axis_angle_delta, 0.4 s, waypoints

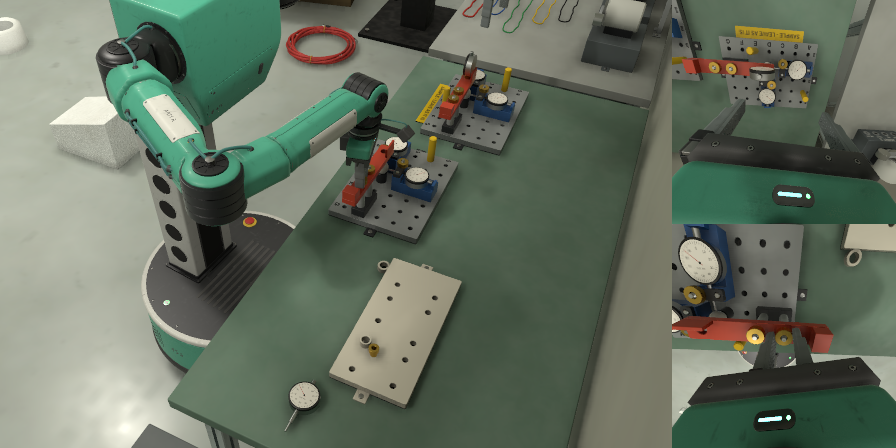R 503 -57 121, 0 0 -100, 33 -94 0, 25. L 551 502 273, 0 0 -100, 0 100 0, 110. Base. Camera 1019 -974 1028, -38 60 -71, 85 53 0

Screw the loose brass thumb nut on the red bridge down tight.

right position: 0.0 0.0 -0.1; rotation: -0.01 0.01 -1.00 9.9; gripper: 1.4
left position: 0.0 0.0 0.0
base: 0.0 0.0 0.0
